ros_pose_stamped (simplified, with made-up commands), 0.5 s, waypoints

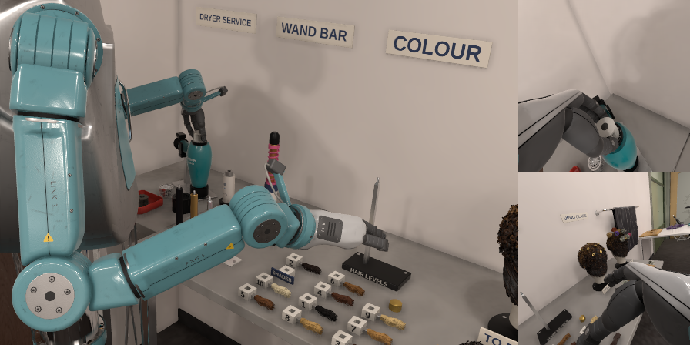R 478 -265 1037, 48 69 -55, 83 -55 4, 96, tips 15 -12 123, 21 106 124, 4 106 125. L 371 546 963, 30 8 -95, 27 -96 0, 30, tips 15 -24 124, 21 -69 125, 4 -69 126. Base. Camera 98 -969 1447, 28 89 -36, 96 -28 5
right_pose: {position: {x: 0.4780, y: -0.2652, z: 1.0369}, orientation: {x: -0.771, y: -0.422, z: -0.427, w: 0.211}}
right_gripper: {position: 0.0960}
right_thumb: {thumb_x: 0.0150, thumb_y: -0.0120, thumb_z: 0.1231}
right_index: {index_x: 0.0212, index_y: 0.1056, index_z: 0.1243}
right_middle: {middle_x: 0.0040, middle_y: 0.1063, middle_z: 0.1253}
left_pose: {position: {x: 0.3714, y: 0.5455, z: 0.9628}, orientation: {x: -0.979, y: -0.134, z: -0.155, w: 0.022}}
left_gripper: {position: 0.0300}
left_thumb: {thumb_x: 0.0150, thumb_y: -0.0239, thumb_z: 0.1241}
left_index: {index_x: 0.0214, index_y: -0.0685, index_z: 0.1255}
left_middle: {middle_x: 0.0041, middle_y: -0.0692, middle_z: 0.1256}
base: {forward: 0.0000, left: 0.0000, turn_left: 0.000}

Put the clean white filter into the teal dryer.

right_pose: {position: {x: 0.4780, y: -0.2651, z: 1.0368}, orientation: {x: -0.771, y: -0.422, z: -0.427, w: 0.211}}
left_pose: {position: {x: 0.3712, y: 0.5453, z: 0.9690}, orientation: {x: -0.979, y: -0.134, z: -0.155, w: 0.022}}
left_gripper: {position: 0.0339}
left_thumb: {thumb_x: 0.0153, thumb_y: -0.0215, thumb_z: 0.1241}
left_index: {index_x: 0.0216, index_y: -0.0710, index_z: 0.1253}
left_middle: {middle_x: 0.0040, middle_y: -0.0715, middle_z: 0.1255}
base: {forward: -0.0001, left: 0.0000, turn_left: 0.000}
